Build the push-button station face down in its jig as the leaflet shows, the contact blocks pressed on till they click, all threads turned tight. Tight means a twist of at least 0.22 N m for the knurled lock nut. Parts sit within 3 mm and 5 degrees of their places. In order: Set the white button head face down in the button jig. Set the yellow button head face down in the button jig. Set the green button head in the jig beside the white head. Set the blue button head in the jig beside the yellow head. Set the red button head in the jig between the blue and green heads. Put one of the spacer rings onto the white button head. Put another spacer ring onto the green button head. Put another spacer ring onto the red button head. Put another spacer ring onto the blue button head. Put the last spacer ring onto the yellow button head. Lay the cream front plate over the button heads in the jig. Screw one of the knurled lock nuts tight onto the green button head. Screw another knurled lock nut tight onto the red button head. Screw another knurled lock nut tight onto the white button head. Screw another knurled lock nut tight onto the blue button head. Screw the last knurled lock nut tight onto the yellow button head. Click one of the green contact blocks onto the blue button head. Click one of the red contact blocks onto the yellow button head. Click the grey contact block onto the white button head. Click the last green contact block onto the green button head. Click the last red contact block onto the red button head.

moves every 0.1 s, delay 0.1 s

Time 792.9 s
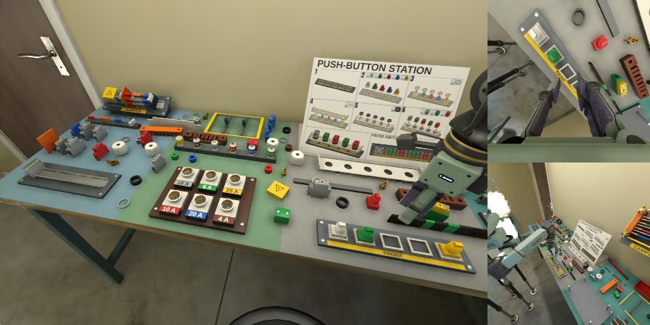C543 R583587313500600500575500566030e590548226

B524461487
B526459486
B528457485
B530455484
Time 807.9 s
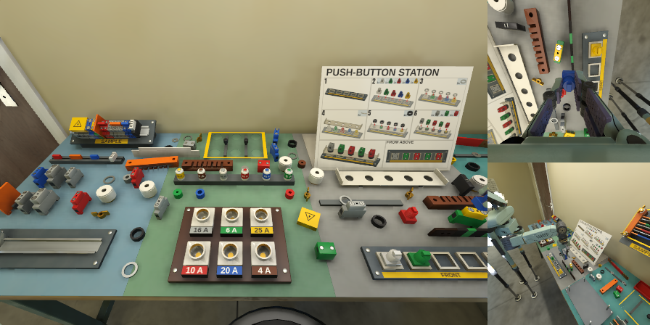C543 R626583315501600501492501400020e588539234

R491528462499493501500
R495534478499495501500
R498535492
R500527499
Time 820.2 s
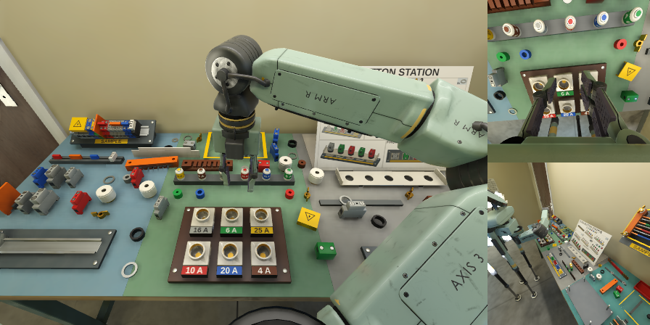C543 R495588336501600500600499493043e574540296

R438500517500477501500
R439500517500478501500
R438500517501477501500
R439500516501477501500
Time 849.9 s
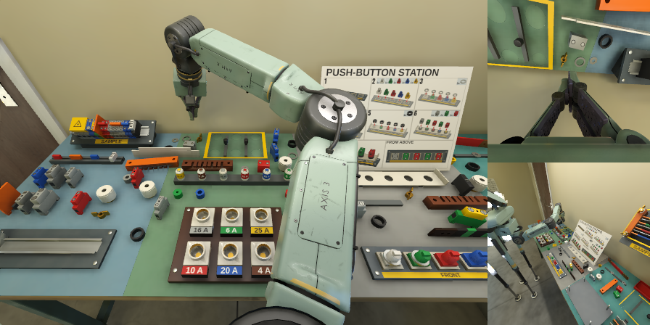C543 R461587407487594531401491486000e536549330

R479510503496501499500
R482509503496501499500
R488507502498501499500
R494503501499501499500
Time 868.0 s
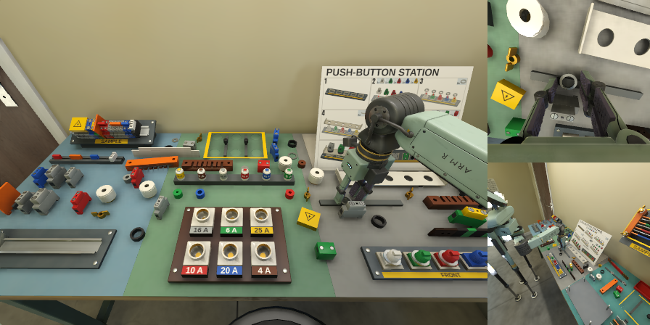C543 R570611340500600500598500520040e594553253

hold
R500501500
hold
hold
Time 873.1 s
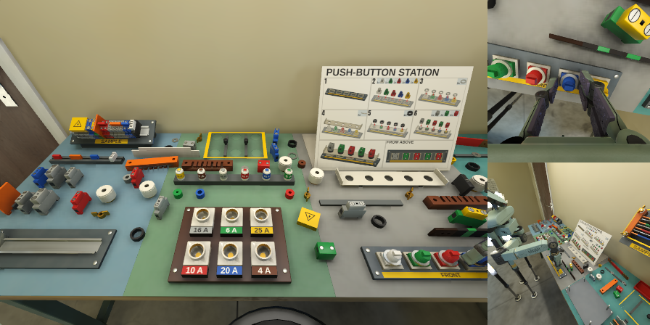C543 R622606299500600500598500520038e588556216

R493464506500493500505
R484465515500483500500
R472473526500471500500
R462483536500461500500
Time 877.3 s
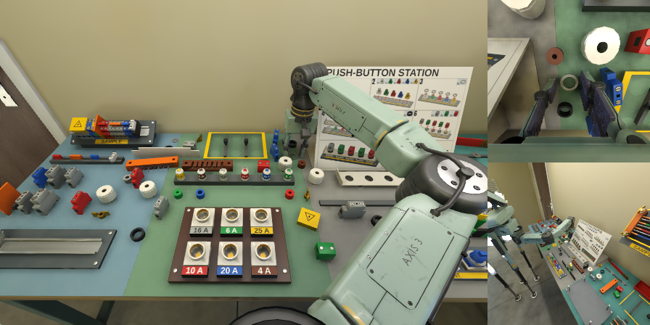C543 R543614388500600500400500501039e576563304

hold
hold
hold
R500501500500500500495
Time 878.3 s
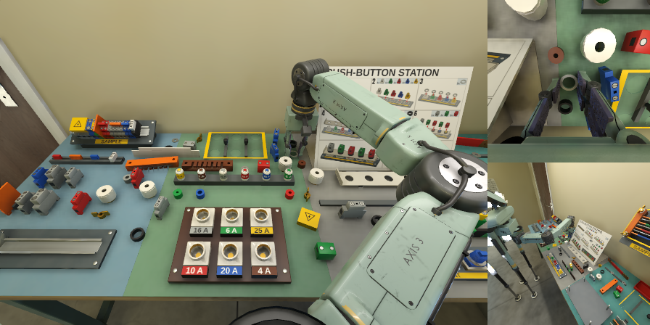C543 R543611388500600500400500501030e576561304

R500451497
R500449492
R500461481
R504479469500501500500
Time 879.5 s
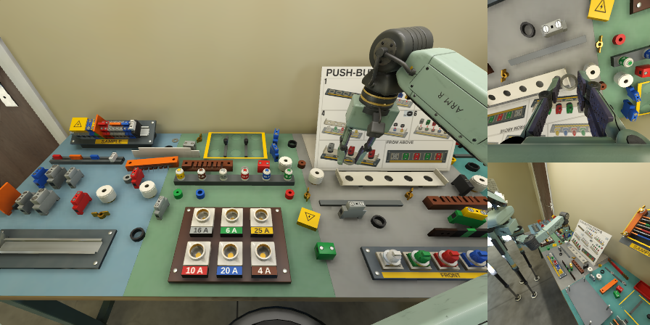C543 R569588354500600500405500530030e591551270

R550501460500516500500e502486449
R551500460500516500500e500489453
R550500460499516500500
R550500461499516500500
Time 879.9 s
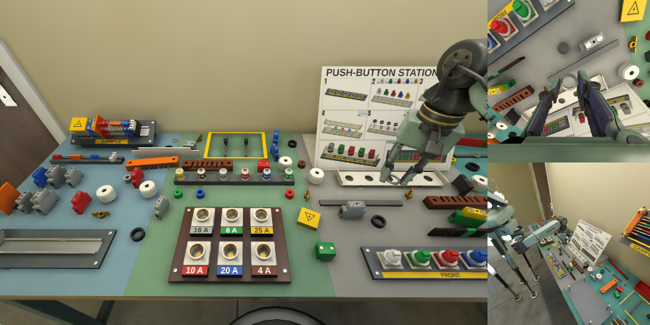C543 R591588336500600501415499553030e592548249

R550500461500516500500
R549500461500515499500
R549500461499515499500
R551501460499516500500
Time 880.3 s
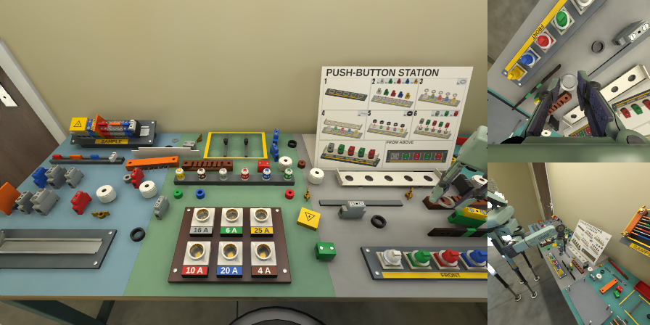C543 R609588321500600501427499568030e592550235

R549505462500516500500
R547511463500515499500
R537520470500512499500
R527526479500508499500
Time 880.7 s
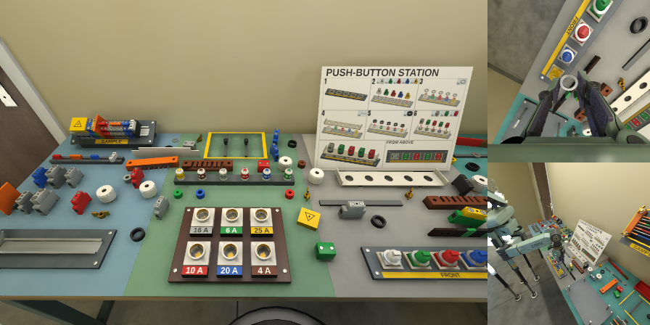C543 R631591303499600500446499584030e591552226

R514525489499504499500
R506519496
R500511500500501500500
R500505501
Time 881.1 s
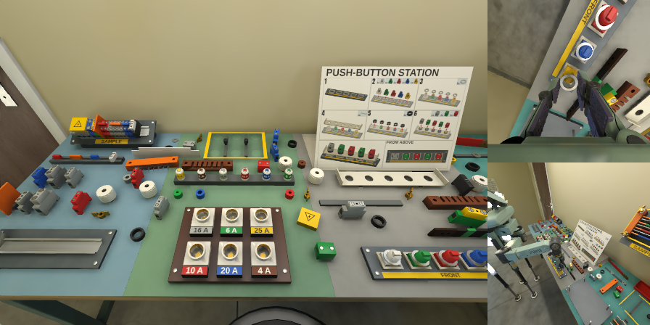C543 R637600299500600500451500587030e591556223

R500501500
hold
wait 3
R499504500500500500505
R499508500
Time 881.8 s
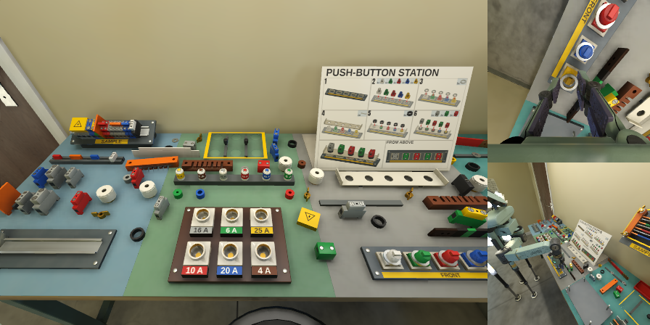C543 R637601299500600500451500587030e591557223

R500512500
R500513500
R500512500
R500510500
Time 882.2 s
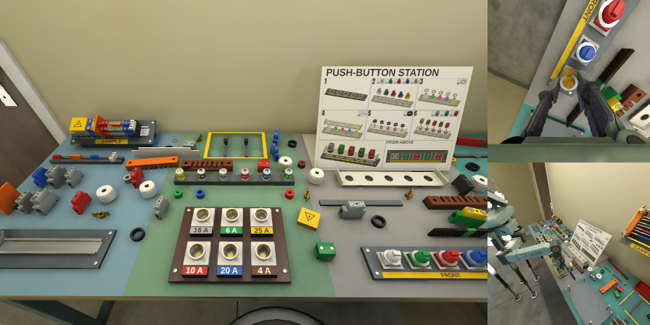C543 R636605299500600500451500587030e591559222

R500506500
hold
hold
R500501500500500500510
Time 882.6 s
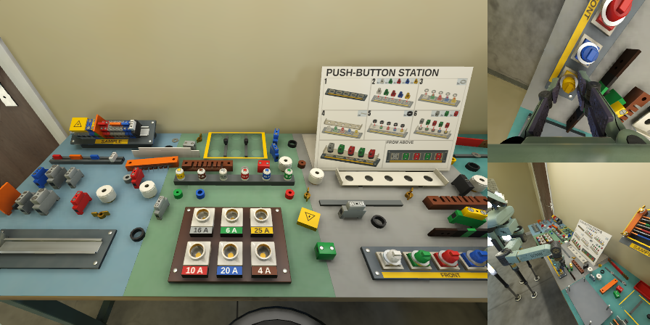C543 R636608299500600500451500587030e592561222

R500501500500500500508
hold
hold
R500497500
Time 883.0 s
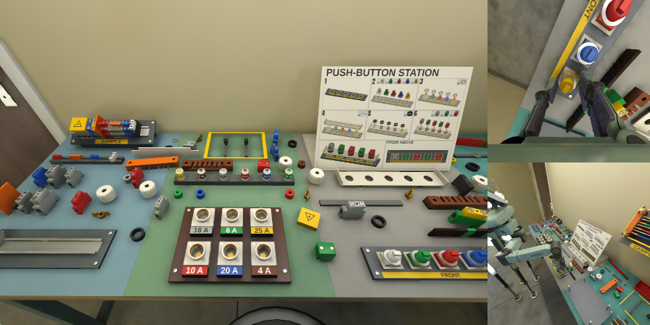C543 R636608299500600500451500587038e592561222

R500491500
R500479501
R499466502
R494460512500503500521
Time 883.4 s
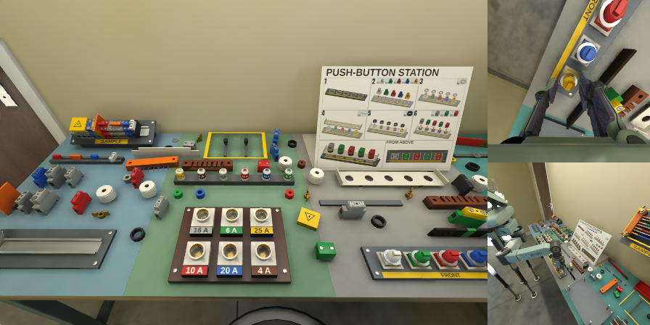C543 R636604299500600500451500587038e591559222

R486465528500507500500
R479476544500511500500
R474487554499513500500
R472494559500514500500
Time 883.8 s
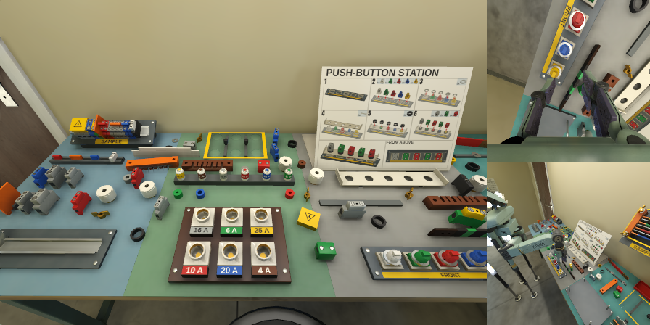C543 R632590309500600500459500591052e592551231

R471499559500514500500
R471500559500515500500
R471500560500515500500
R472501558500514500500
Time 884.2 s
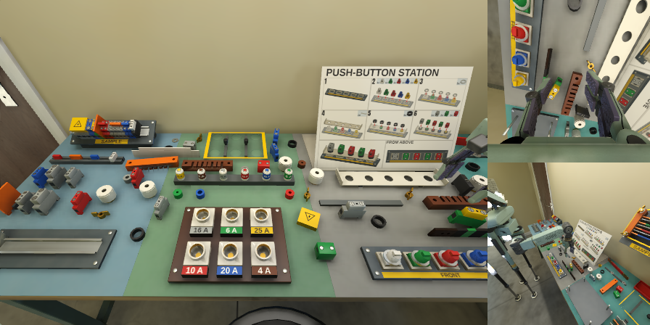C543 R622588330500600500476500597059e592548250

R476502551501513500500
R481502541501510499500
R486503528501507499500
R492503516501504500500
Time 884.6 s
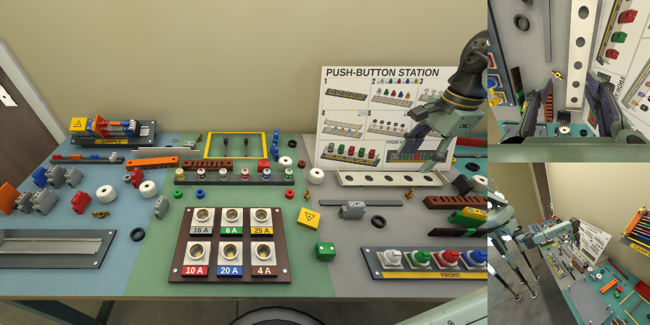C543 R610589355500600500497500600059e590547269

R497503507
R500502502500501500500
hold
hold
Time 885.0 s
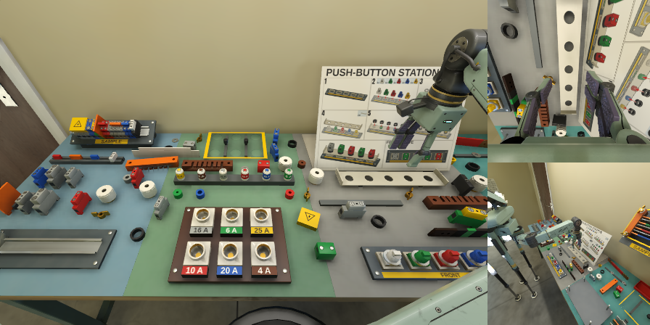C543 R608590359500600500501500600059e589548273

hold
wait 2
R500507500
R501515499
R501529499
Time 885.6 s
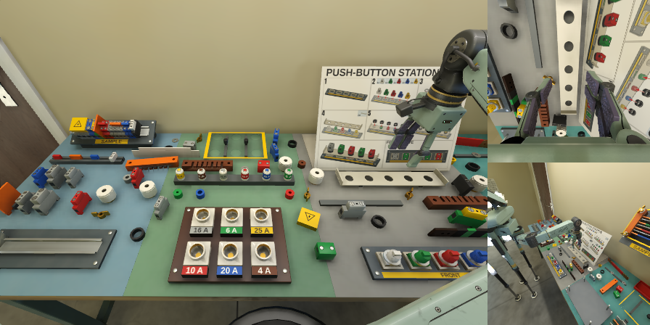C543 R608591359500600500501500600059e589548273

R501538499
R501540500
R501533500
R500523500
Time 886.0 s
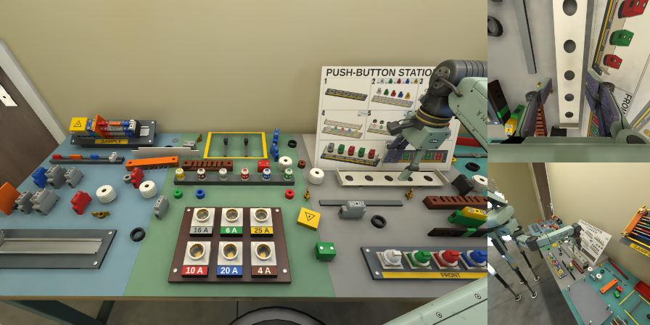C543 R608604359500600500501500600059e591554271

R500516500
R500508500
R500503500
hold
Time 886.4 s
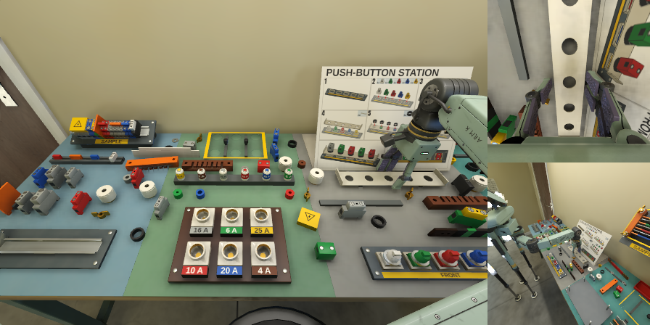C543 R609612359500600500501500600059e592558270

hold
R500500500500500500487
R500501500
hold
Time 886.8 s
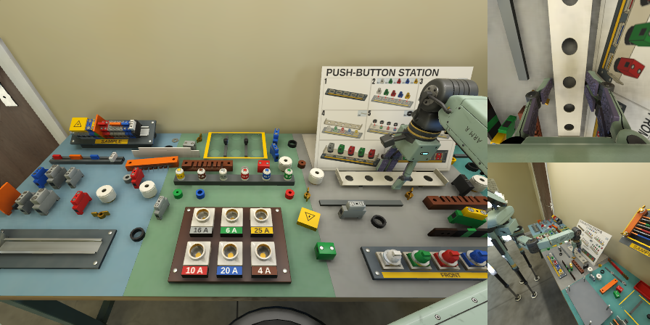C543 R609612359500600500501500600056e592558270

hold
hold
hold
R500495500500500500490
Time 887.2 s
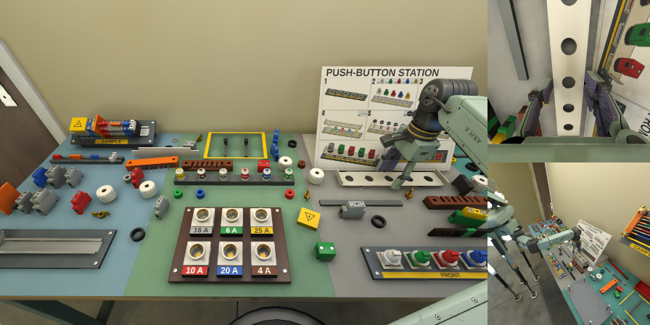C543 R609612359500600500501500600054e592558270

R500487500
R500471500
R500460500
R500457497
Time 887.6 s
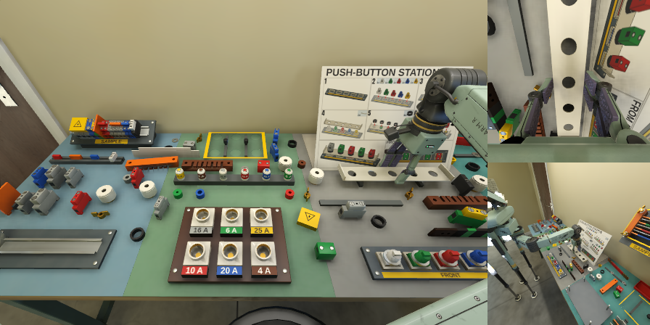C543 R609604359500600500501500600053e592555271

R499461491
R499470474e499481476
R500480457
R501489443
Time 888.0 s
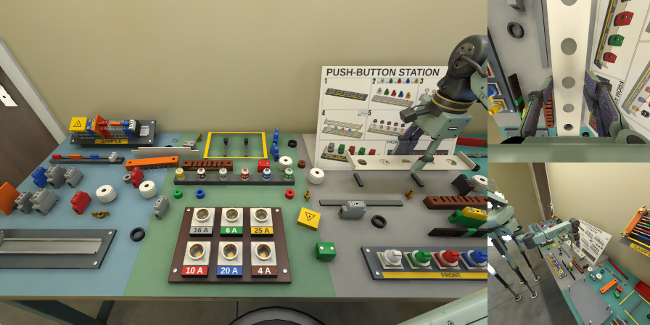C543 R608591355500600500501500600053e590547267

R500495438
R500499434
R499500434
R499504435
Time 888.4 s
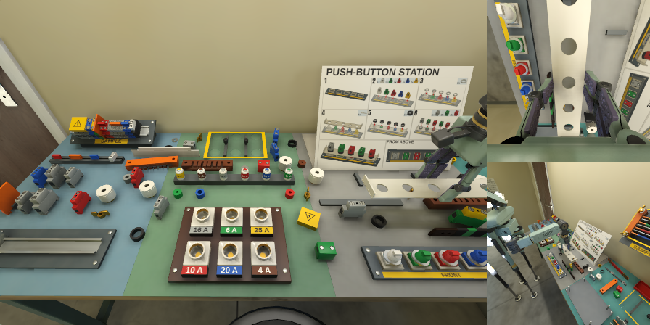C543 R608588330501600501501499600053e591545242

R499509437
R500518446
R500524460
R500525478
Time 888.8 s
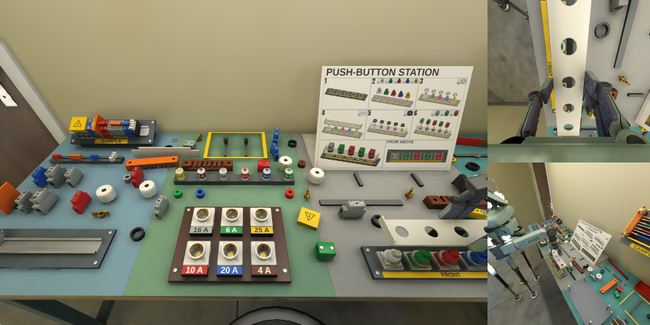C543 R607593303501600501501499600053e587548219

R500519491
R500512498
R500506500
hold
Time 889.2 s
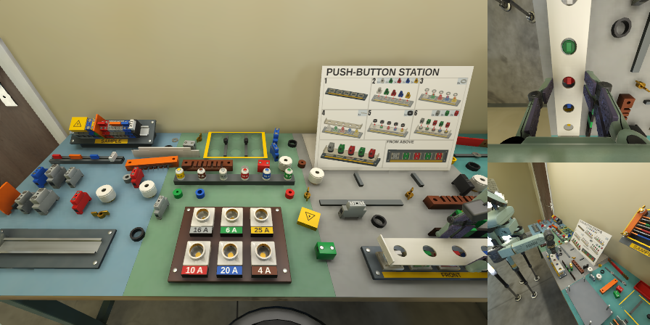C543 R607600299500600500501500600053e586552212

hold
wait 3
R500504500
R501508500
R501511500
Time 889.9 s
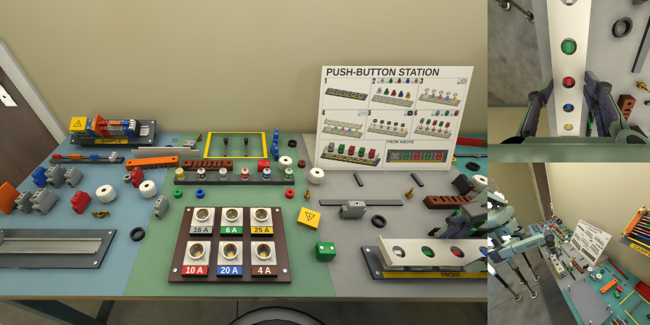C543 R607601299500600500501500600053e586553212

R501511500
R500511500
R500509500
R500505500
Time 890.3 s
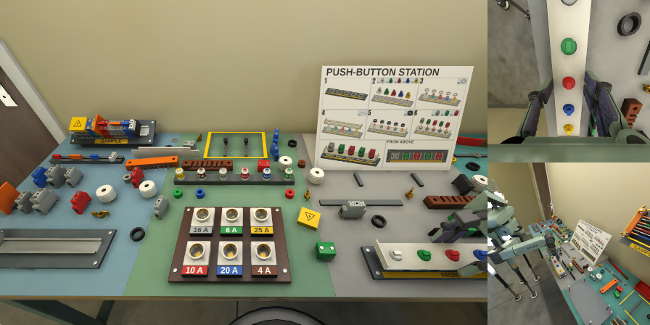C543 R608605299500600500501500600053e587555212

R500502500
hold
hold
R500500500500500500510
R500500500500500500509
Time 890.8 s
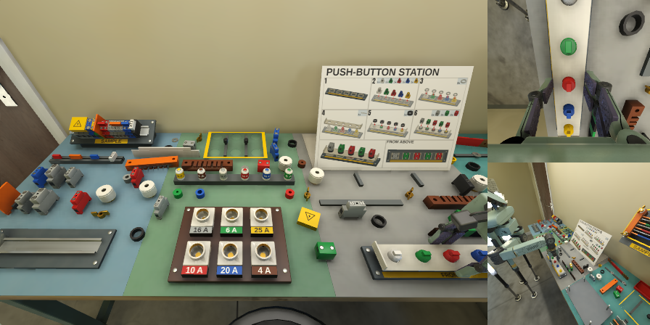C543 R608607299500600500501500600053e587556212

hold
hold
R500499500
R500494500
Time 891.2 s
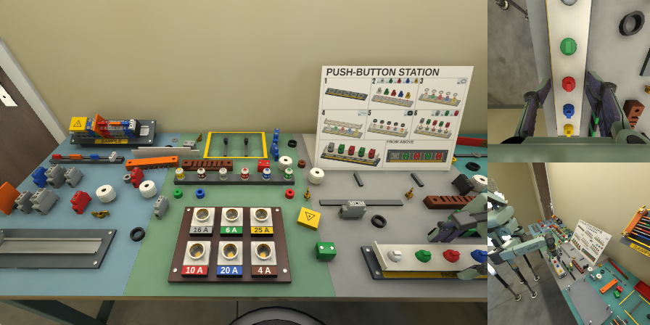C543 R608607299500600500501500600063e587556212

R500488500
R499477501
R498468502500503500477
R495466505500512500500e496477507
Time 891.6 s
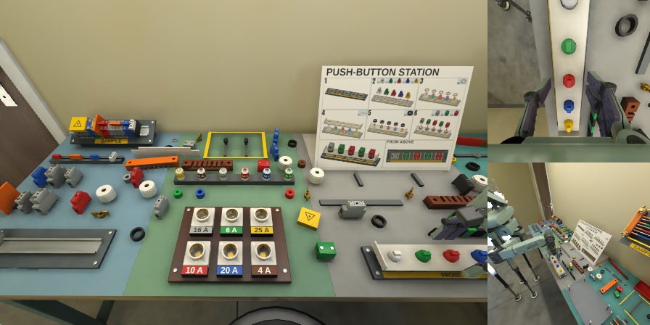C543 R608602300500600500501500600063e586554212

R491470510500523500500e495473510
R485479516500535500500e495472513
R481487520500544500500e499483516
R479494523500550501500e503491519
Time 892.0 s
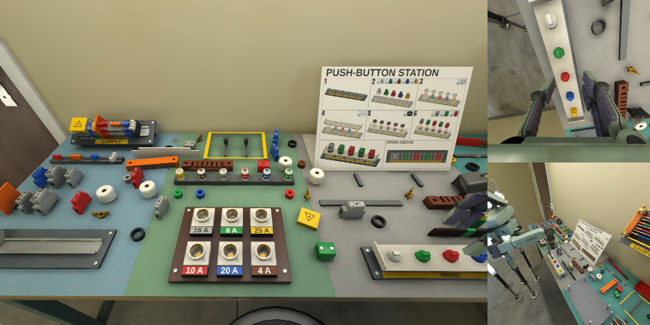C543 R605591302500600500523500597048e584544216

R479498524500552501500e507501521
R479500523500551500500e505497520
R478501524500553500500e506500521
R478502523500552500500e503495520
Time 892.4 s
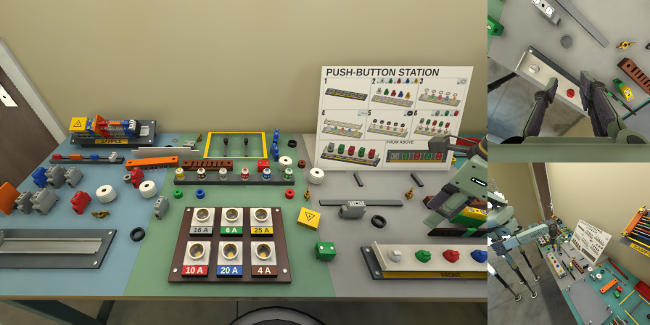C543 R595588313500600500585500552040e586541224

R479507523500550501500e506503521
R483513519500543500500e505504517
R487519515500534500500
R492519508500520500500
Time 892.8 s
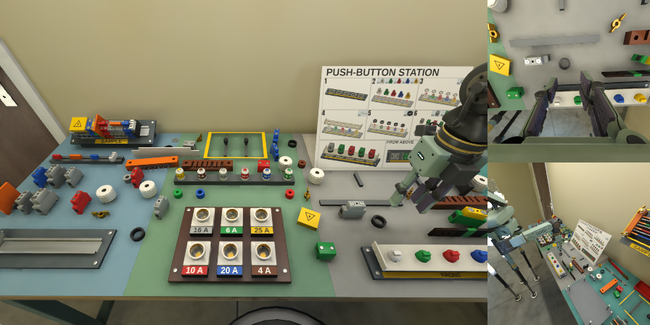C543 R587591322500600500599500487040e588541232

R496515504500509500500
R499510501
R500505500
hold
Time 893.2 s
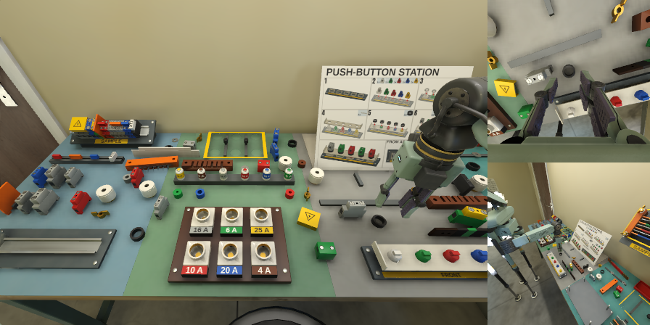C543 R585597325500600500595500468040e589542235

hold
hold
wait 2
R500503501500496500497
R500507501500493500500
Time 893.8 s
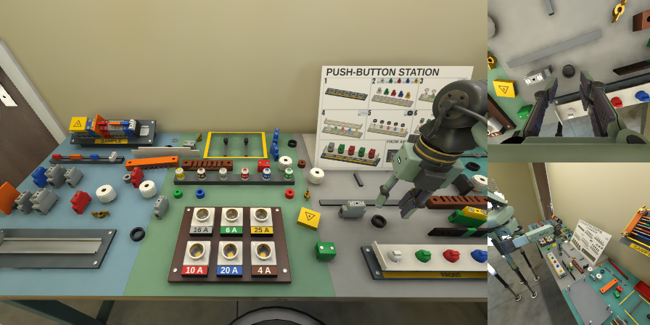C543 R585598324500600500595500469040e589542234

R500517501500493500500
R500525500500494500500
R500527500
R500523500
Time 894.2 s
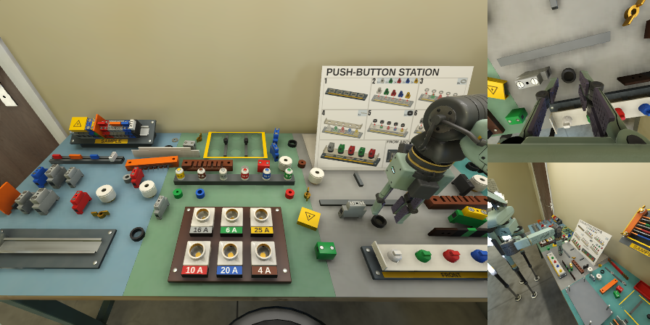C543 R585605325500600500598500478037e590546235

R501517500
R500512500501500500486
R500507500
hold
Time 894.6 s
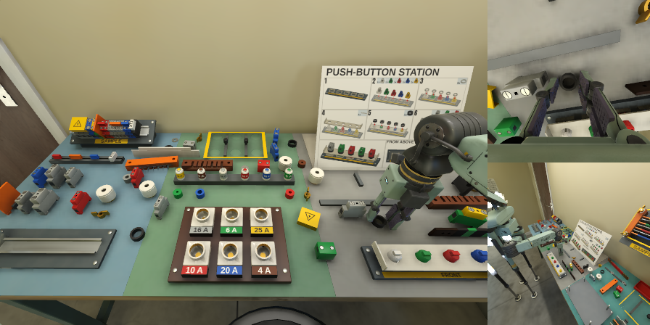C543 R585612325500600500598500478036e592549234

R500501500
hold
hold
hold
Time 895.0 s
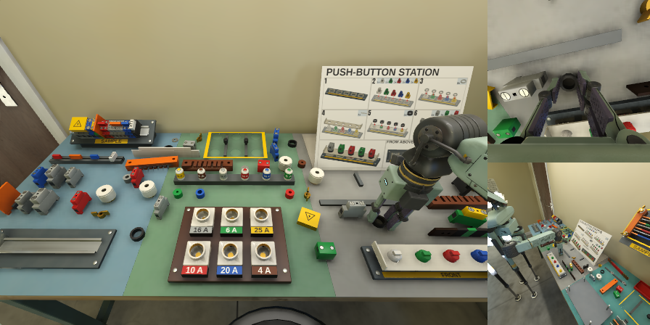C543 R585612325500600500598500478030e592550234

R500501500500500500490
hold
hold
R500494500
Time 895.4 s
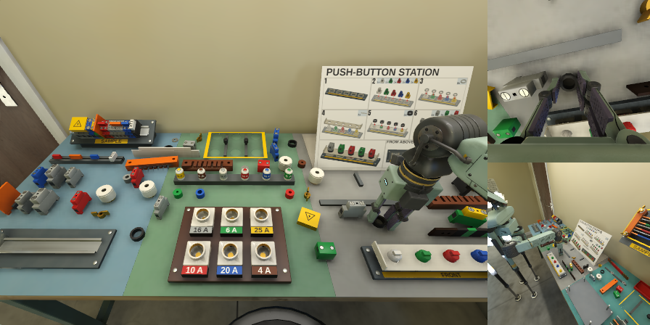C543 R585612325500600500598500478030e592550234

R500486500
R500471500
R500460500500499500500
R501454498500495500500
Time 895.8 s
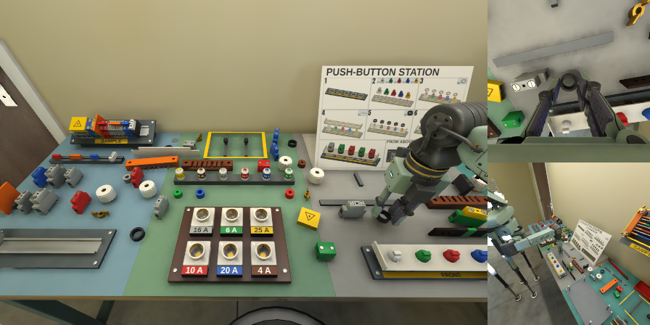C543 R585604325500600501598500478030e591547234

R502457494499488500500
R504467488499475500500
R506477482500462500500
R508488476500452501500
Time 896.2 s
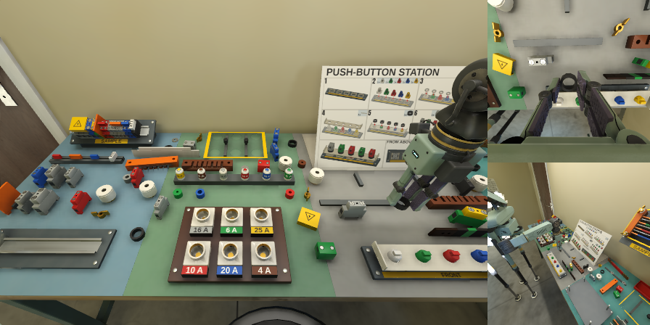C543 R586588321501600500600499503030e589542233

R508495473500446500500e503520480
R509499473500443500500e499512477
R508501474500443500500e494503475
R508504474499445500500e492500475
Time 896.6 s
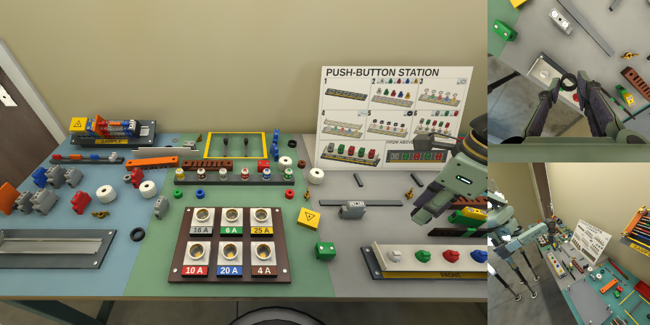C543 R589586312500600501577499564030e589549224

R508509474500446500500e490500474
R507516479500455500500e494508478
R505523484500466500500e496510482
R503524492500481500500e496503489
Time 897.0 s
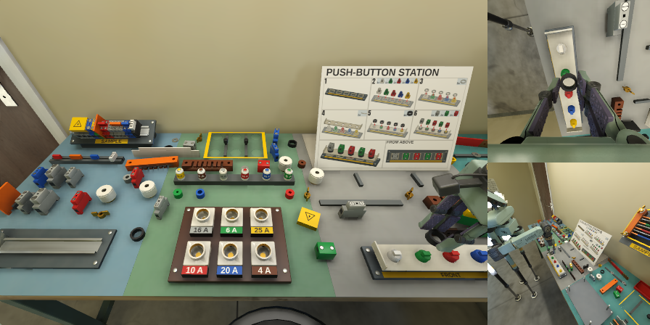C543 R592591301500600501510499600030e586550214

R501520496500492500500e496499492
R500511499
R500506500
hold
